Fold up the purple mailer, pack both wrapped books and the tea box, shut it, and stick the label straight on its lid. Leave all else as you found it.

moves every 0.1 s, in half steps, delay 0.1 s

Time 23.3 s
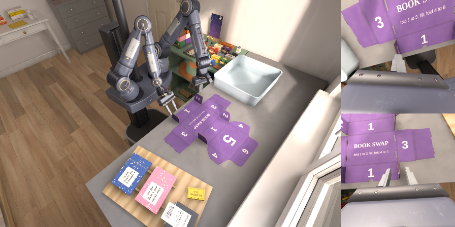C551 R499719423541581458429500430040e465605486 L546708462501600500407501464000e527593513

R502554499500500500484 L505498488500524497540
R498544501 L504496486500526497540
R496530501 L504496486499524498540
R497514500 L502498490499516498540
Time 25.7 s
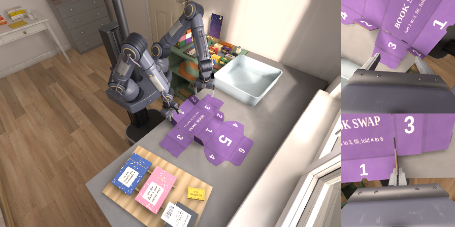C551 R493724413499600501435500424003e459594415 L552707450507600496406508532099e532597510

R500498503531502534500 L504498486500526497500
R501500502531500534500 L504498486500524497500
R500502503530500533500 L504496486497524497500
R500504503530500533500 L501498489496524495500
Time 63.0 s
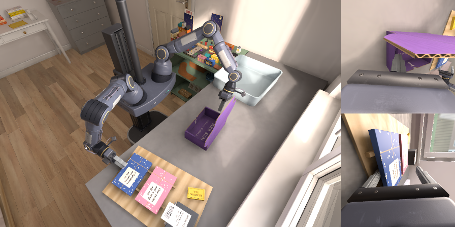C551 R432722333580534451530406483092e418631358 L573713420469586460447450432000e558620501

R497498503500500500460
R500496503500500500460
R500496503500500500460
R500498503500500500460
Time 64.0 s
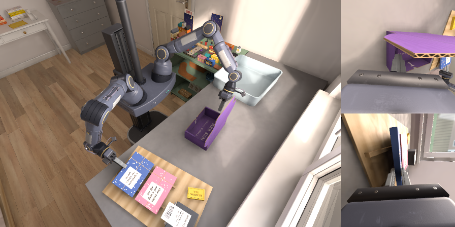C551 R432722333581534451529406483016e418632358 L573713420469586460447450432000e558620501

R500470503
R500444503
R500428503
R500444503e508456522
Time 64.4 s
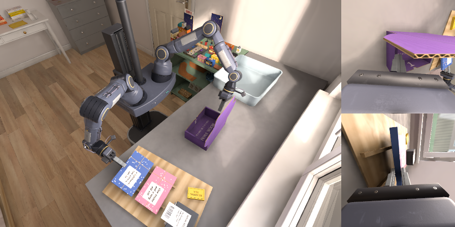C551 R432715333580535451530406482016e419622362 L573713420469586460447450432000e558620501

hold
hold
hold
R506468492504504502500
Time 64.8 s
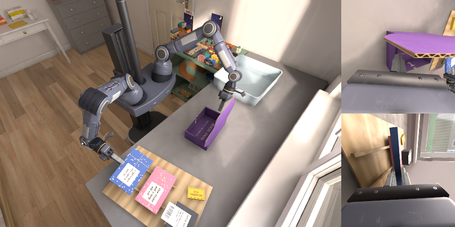C551 R432710333580535451530406482016e420620363 L573713420469586460447450432000e558620501

R518440480512510505500
R544436459527524517500
R568454444542534525500
R590460452544536531500
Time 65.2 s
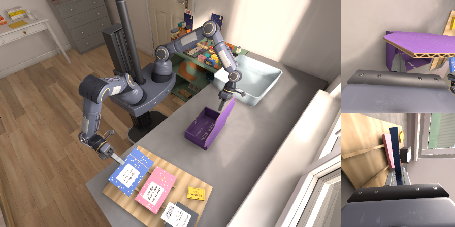C551 R436702328574544449534411471016e425606372 L573713420469586460447450432000e558620501

R596464478540528532500
R602462504530518530500
R602464520520510528500e531462575
R606464534513500523500e552474566
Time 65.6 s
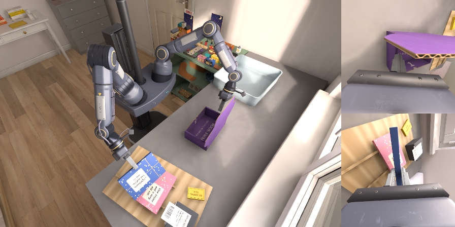C551 R455695323550573453543433440016e432588395 L573713421469586460447450432000e558620501

R611466546509494521500e576486564
R613468555506488516500e582492568
R615468564505482512500e583498572
R611472572504478507500e569502571
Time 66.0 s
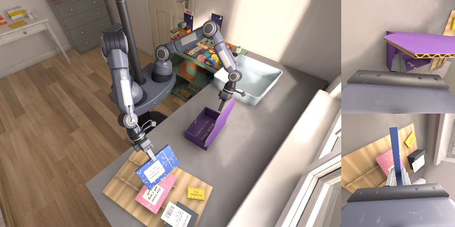C551 R477689331538583460555445437016e446584409 L573713420469586460447450432000e558620501

R604476575502480506500e553502568
R603482584501482504500e547504570
R598490590500488503500e544508572
R592496593500494500500
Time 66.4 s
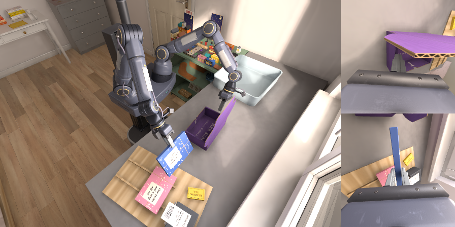C551 R499685347538586467566450444016e458585424 L573713421469586460447450432000e558620501

R588500594499496498500
R586502595
R586504595
R585502593
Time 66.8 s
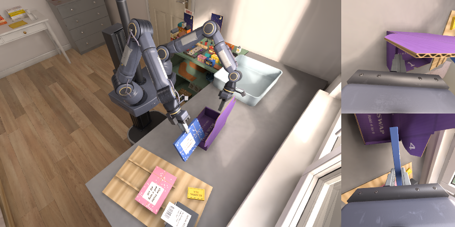C551 R520685368539586468568450447016e468590446 L573713421469586460447450432000e558620501

R587504596
R586502595
R584502592
R574502584e521548563
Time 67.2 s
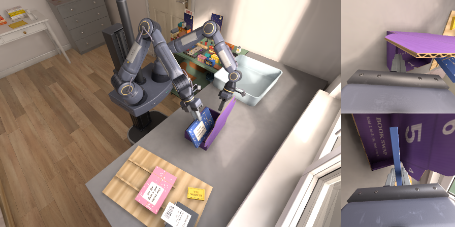C551 R535686386539586468568450447016e474597461 L573713421469586460447450432000e558620501

R560502570
R538500543
R514498517
hold
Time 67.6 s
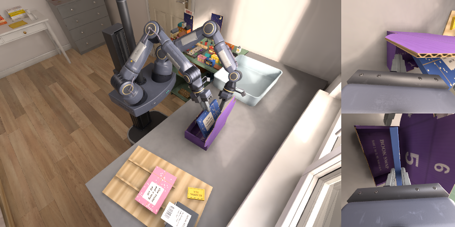C551 R549687401539586468568450447016e477606473 L573713421469586460447450432000e558620501

hold
hold
R497498500500500500500
R499508498 L497502500
R504540492502500499500 L496512498
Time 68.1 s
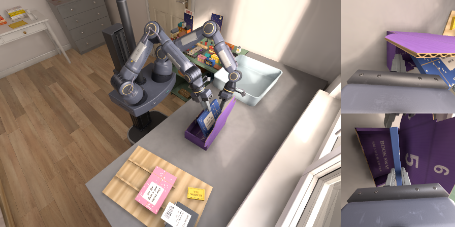C551 R548687401539586469568450447016e477606473 L573713421469586460447450432000e558620501

R509570485 L496522498
R510582484 L497524497
R510572490 L497518500
R506558492 L497514500
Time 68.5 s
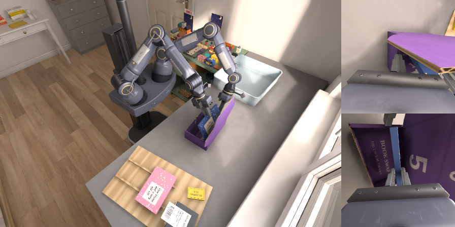C551 R551699398539587469568450446016e483609468 L573717420469586460447450432000e559622500

R503542495 L497510500
R502528496
R500518497500500500540 L497506500502500499500
R500510497500500500540
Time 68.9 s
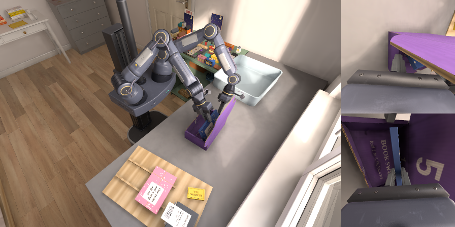C551 R552709397539587469568450447016e488613464 L573718420469586460447449432000e560623500

R500502497500500500540
R500502497500500500540
R502500496500500500540
R502500496500500500540
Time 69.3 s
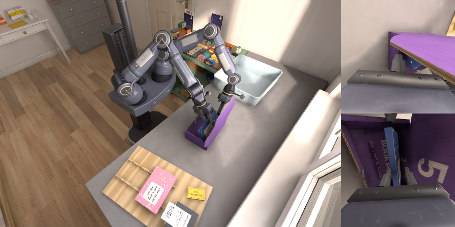C551 R553711397539587469568450447051e489614463 L573718420469586460447450432000e560623500

R500500497500500500538
R500500497
R499504498500500500515
R497514500504500505500
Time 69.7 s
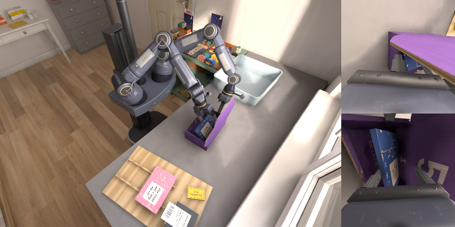C551 R553711396539587469568451446097e489614463 L573718420469586460447450432000e560623500

R493526504509500511506
R493534504513500515500
R491540505515500519500
R493544504515500519500
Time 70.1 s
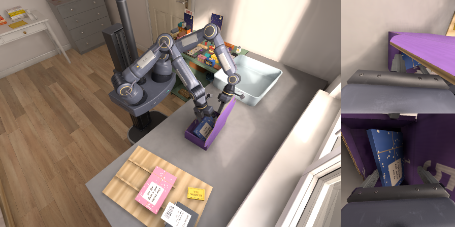C551 R552716397533591474572458444109e492618462 L573718420469586460447450432000e560623500

R491550505517500520500
R493552504517500520500
R494548502515500519500
R496542501513500515500
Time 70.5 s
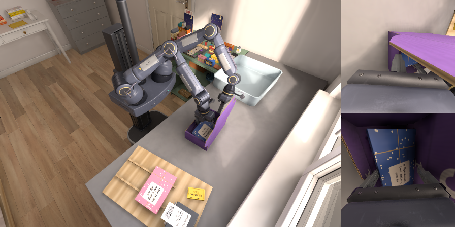C551 R551727398517597486577478440109e500628456 L573718420469586460447449432000e560623500

R497532503510500512500
R498522501509500508500
R497514503508500506500
R493508504508500509500
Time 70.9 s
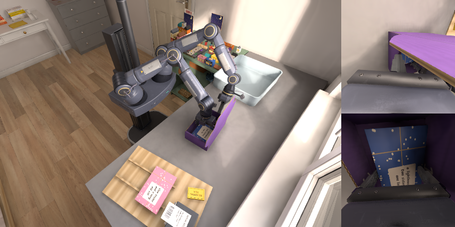C551 R551733398509599492578488439109e502632452 L573718420469586460447449432000e560623500

R489502506508500509500
R491490505
R493474504
R497448500
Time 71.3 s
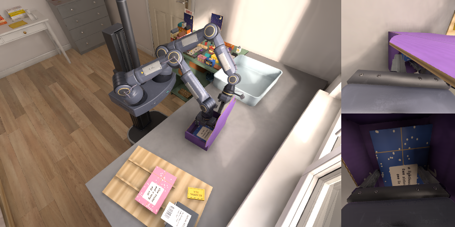C551 R549734399504600497579495439108e503633450 L573718420469586460447449432000e560623500

R497424500
R497410500
R497414500
R497450500
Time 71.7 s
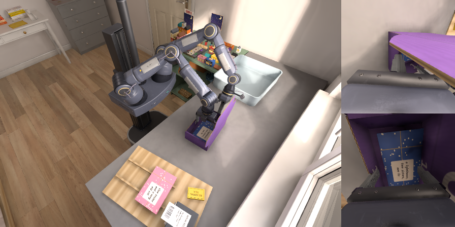C551 R549720399504600497579495439108e499625452 L573718420469586460447449432000e560623500

hold
hold
R497500500
hold
R497498500
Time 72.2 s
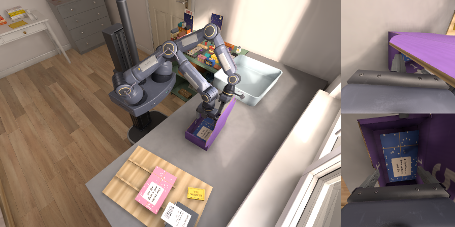C551 R549714399504600497579495439108e498622453 L573718420469586460447449432000e560623500

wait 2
R469488481500500500492
R440478462499500498500
R417472434495500494500
R411474418491500489500e469444463
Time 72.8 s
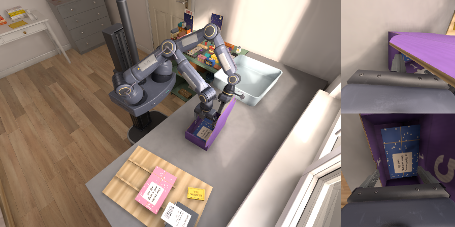C551 R544712396504600497579495439105e496619452 L573718420469586460447449432000e560623500

R408476405490500488500
R411478405490500488500
R411480405491498489500
R410480406491498489500
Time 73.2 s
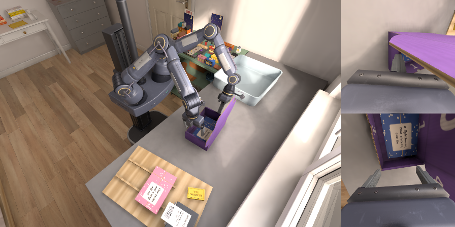C551 R524707375514599490578483440100e488605439 L573718420469586460447450432000e560623500

R411482405493498488500
R413482404496498485500
R421488404509492482500
R428496409521488478500
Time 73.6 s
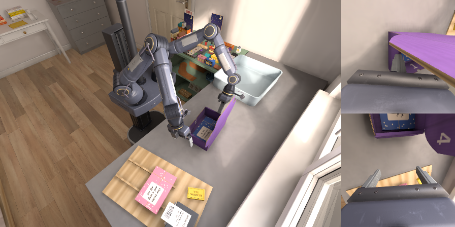C551 R509704358522597486577474442100e481599426 L573718420469586460447450432000e560623500

R439510420526484466500e431512350
R446518431527482451500e422532346
R441514435512488439500e407534362
R424502430492498431500e390532383
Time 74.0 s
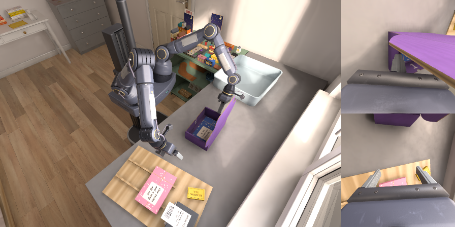C551 R495706339548587508575463445100e462602389 L573718420469586460447450432000e560623500

R407492431469510435500e386522412
R393488433450518443500e393520436
R385494445439524457500e410522450
R379508460436530473500e428536453
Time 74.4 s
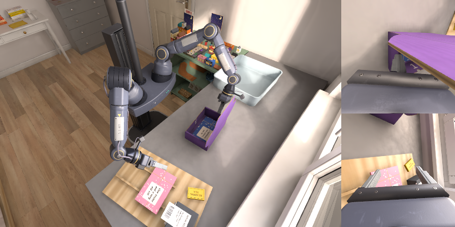C551 R479704326579561491550428452100e445605377 L573718420469586460447450432000e560623500

R387516474442530483500
R412518484453524490500
R447514492471514496500
R475506498486508499500
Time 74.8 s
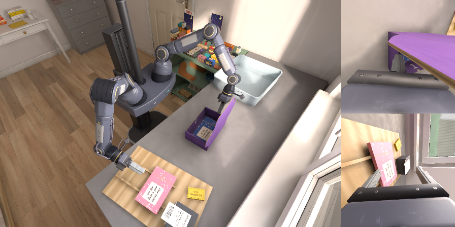C551 R457707319581538456531408477100e432613368 L573718420469586460447450432000e560623500

hold
hold
hold
hold
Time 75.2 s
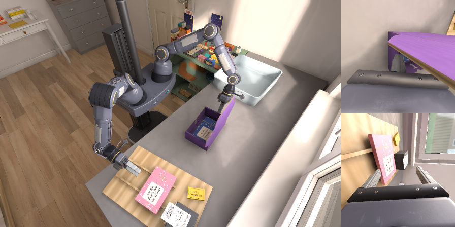C551 R454708319580534451529406482100e431615366 L573718420469586460447450432000e560623500

hold
R503500503
hold
R503498503
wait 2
R518530490500498500500
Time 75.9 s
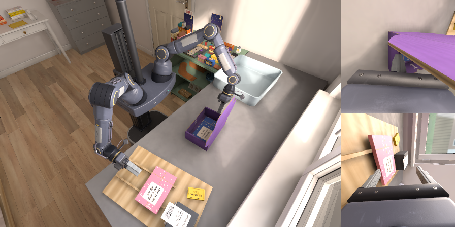C551 R455708319580534451529406482100e431615366 L573718420469586460447450432000e560623500

R536560481
R540570480 L498504501
R533556483
R521532488
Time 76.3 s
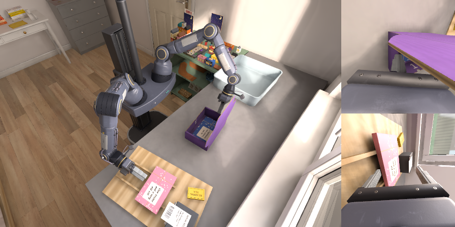C551 R462720315581534452529406482100e435626360 L573718420469586460447450432000e560623500

R514512491
R515502493
R519498492
R521498491
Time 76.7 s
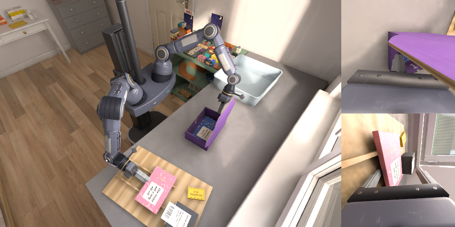C551 R464722313580535451530406482100e436628360 L573718420469587460447450432000e560623500

R518500490
hold
R507498496499498498460
R503498500499498498460
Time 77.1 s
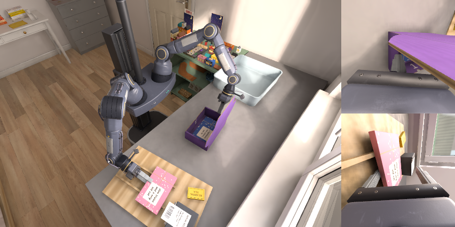C551 R467722312580535451530406482100e438628360 L573718420469587460447450432000e560623500

R503498500499500498460
hold
R500498500499500498500
R500498500499500498460
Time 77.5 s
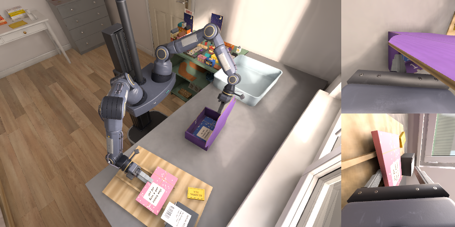C551 R468722312580535452530406482084e438628360 L573718420469587460447450432000e560623500

R498498501500500500460
R500498503500500500460
R498498501500500500460
R498498501500500500460
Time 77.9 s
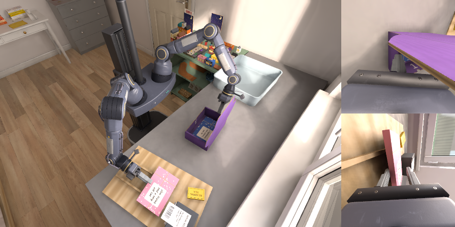C551 R468722312581534452529406482032e438628360 L573718420469587460447450432000e560623500

R498498501500500500468
hold
hold
hold
R500492503
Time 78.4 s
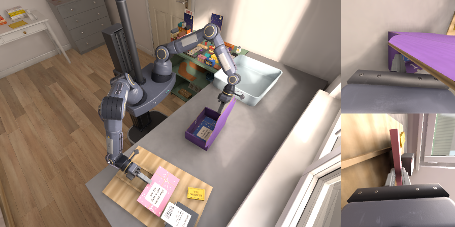C551 R468722312581534452529406482016e438628360 L573718420469587460447450432000e560623500

R500478503
R500456503
R500432500
R500434500
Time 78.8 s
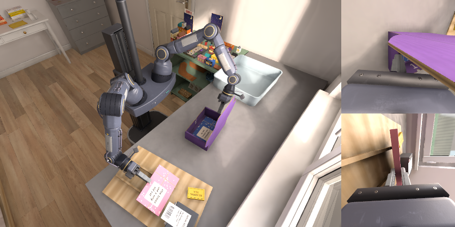C551 R468716312580535452530406482016e438624362 L573718420469587460447450432000e559623500

R500462503
hold
hold
hold
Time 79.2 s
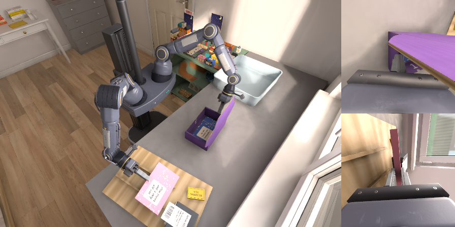C551 R468710312580535452530406482016e437617366 L573718420469587460447450432000e560623500

hold
R505468506494502505500
R513442513487506516500
R520434528484518534500e526400585
R523446546488532549500e533390613
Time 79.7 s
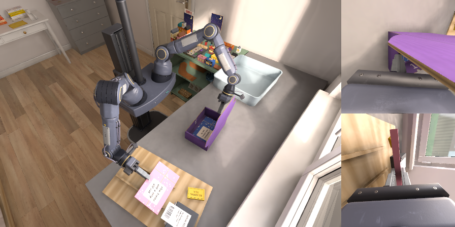C551 R468705312578537449534407485016e437611370 L573718420469587460447450432000e559623500

R527454571508536548500
R533456590529532538500
R552460597540518524500e445428610
R576458598544504513500e425456572
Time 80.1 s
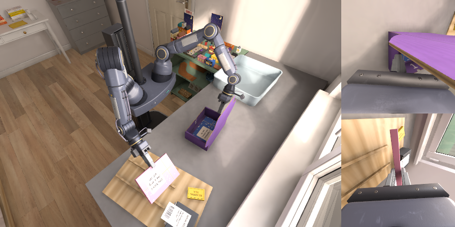C551 R474695325549560437557423471016e439589395 L573718420469586460447450432000e560623500

R590456594539492507500
R594452586531488503500
R597462586524488501500
R599474589516492500500
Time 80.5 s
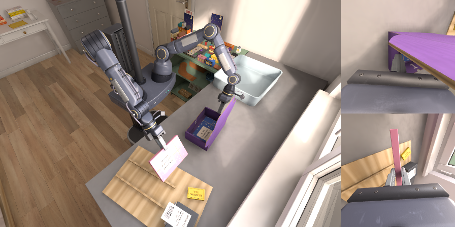C551 R490687344544579457564439453016e425583405 L573718420469586460447450432000e560623500

R598490590508496501500
R598496590504498502500
R598500593504498502500
R598500593504498502500
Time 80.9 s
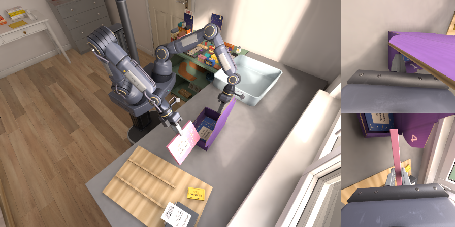C551 R510684363544583466566445450016e433582409 L573718420469586460447450432000e560623500

R595502593503498503500
R594502591e583510553
R594504591501500502500e580514556
R594502591503500500500e575520550
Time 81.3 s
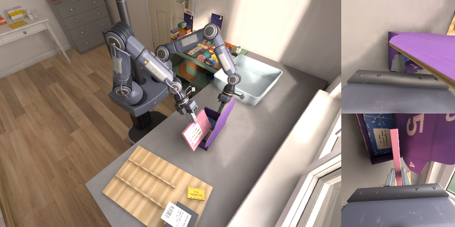C551 R529685382542585468568447449016e450583419 L573718420469586460447450432000e560623500

R581502579504500502500e563522539
R566502567e551520530
R539500541e531514519
Re514506507
